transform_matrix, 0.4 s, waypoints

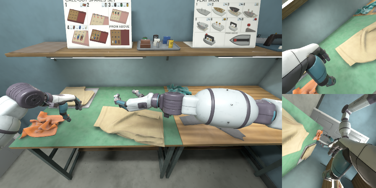R 676 76 1052, 85 51 -13, -52 85 -7, 70, tips 21 12 153, 30 103 154, 6 103 155. L 661 402 929, 1 -1 -100, -98 18 -1, 70, tips 21 -13 153, 30 -103 154, 6 -103 154. Base. Head 0 37. Camera 224 0 1403, 80 0 -60, 0 -100 0
right matrix: -0.076 -0.517 0.852 0.676 -0.131 0.853 0.506 0.076 -0.988 -0.073 -0.133 1.052; gripper: 0.070; thumb: 0.021 0.012 0.153; index: 0.030 0.103 0.154; middle: 0.006 0.103 0.155
left matrix: -0.179 -0.984 0.007 0.661 -0.984 0.179 -0.006 0.402 0.005 -0.008 -1.000 0.929; gripper: 0.070; thumb: 0.021 -0.013 0.153; index: 0.030 -0.103 0.154; middle: 0.006 -0.103 0.154
base: 0.000 0.000 0.000
head: 0.000 0.648

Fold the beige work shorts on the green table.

right matrix: -0.594 -0.246 0.766 0.686 -0.017 0.956 0.294 0.076 -0.804 0.162 -0.572 0.992; thumb: 0.021 0.013 0.153
left matrix: -0.179 -0.984 -0.004 0.661 -0.984 0.179 0.001 0.402 0.000 0.004 -1.000 0.929; middle: 0.006 -0.104 0.154
